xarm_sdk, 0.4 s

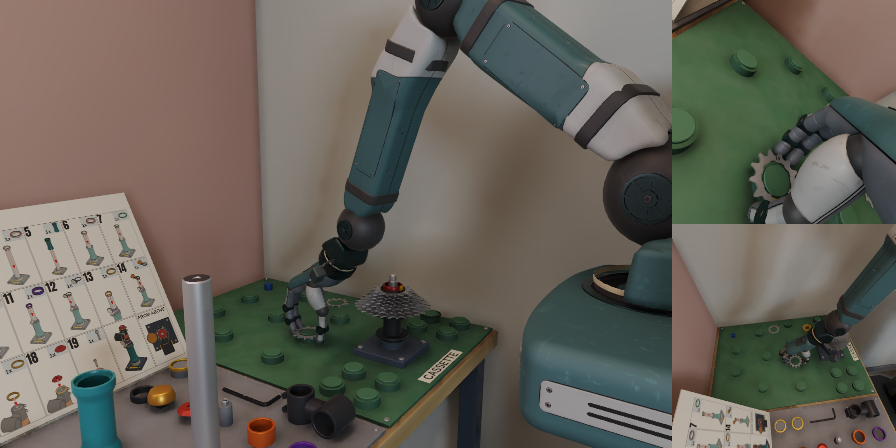R 594 -81 19, 2 0 -100, 98 -18 2, 51, tips 15 13 124, 21 79 126, 4 80 125. Base. Camera 4 632 405, 58 -79 -20, -81 -59 -1
arm.set_servo_cartesian([594.1, -81.4, 18.9, 178.8, 0.0, 79.7])
arm.set_gripper_position(453)
arm.move_thumb(15.2, 13.3, 124.5)
arm.move_index(21.3, 79.1, 125.6)
arm.move_middle(4.2, 79.7, 125.4)
base.move(0.0, 0.0, 0.0)

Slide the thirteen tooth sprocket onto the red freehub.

arm.set_servo_cartesian([594.1, -81.3, 25.2, 178.8, 0.0, 79.7])
arm.set_gripper_position(324)
arm.move_thumb(15.2, 18.7, 124.2)
arm.move_index(21.2, 76.1, 125.5)
arm.move_middle(4.3, 77.4, 125.0)
